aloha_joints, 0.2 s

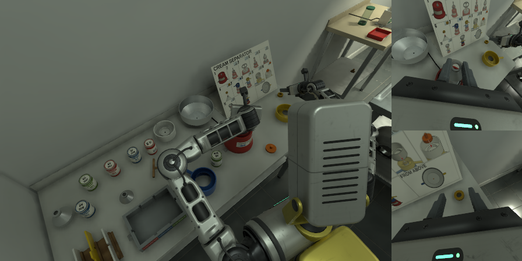R joints 62 64 -53 62 -105 43 -1, 630 -546 77, 78 -7 -63, -9 -100 0, 55. L joints 109 11 -87 99 -118 63 64, 495 -125 248, 67 -47 -58, -58 -82 0, 25. Torso joints 296. Base. Camera 22 306 873, 58 -24 -78, -45 -89 -6
[1.901, 0.193, -1.525, 1.720, -2.061, 1.097, 1.114, 0.23, 1.086, 1.113, -0.931, 1.086, -1.831, 0.751, -0.016, 0.50, 0.296, 0.000, 0.000, 0.000]

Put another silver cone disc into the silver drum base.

[1.898, 0.194, -1.527, 1.725, -2.065, 1.097, 1.118, 0.14, 1.086, 1.113, -0.931, 1.086, -1.831, 0.751, -0.016, 0.50, 0.296, 0.000, 0.000, 0.000]
